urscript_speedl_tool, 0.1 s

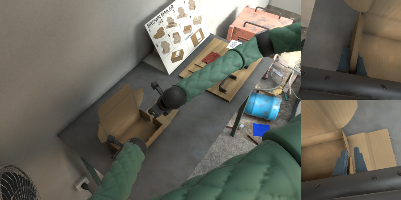R -44 946 677, -42 84 34, 64 1 77, 16. L -195 1022 508, -43 83 34, 64 2 76, 10. Camera 1041, -5 79 61, 100 6 0

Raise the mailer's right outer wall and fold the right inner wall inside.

speedl(in_tool([-0.011, 0.178, 0.038, 0.08, -0.64, -0.05]), a=5) # right
rq_move(234) # right
speedl(in_tool([0.000, -0.001, 0.000, 0.00, 0.00, 0.00]), a=5) # left
rq_move(234) # left
